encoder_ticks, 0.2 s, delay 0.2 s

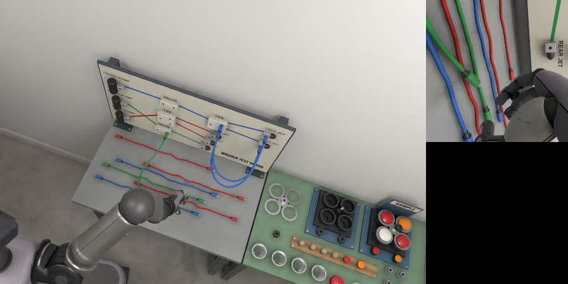R joints 143 34 -29 125 -1 39 -51, 379 -431 54, -4 -49 -87, 100 -7 -1, 13, tips 14 21 91, 15 58 92, 5 37 62, -8 34 56. Torso joints 845. Base. Camera -23 -455 1443, 45 -3 -89, 15 -98 11
3670,2431,1717,3474,2041,2489,1472,13,14,21,91,15,58,92,5,37,62,-8,34,56,845,0,0,2048

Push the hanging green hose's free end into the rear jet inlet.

3673,2483,1746,3459,1820,2493,1401,13,14,22,91,15,57,92,5,37,62,-8,34,55,844,0,0,2048
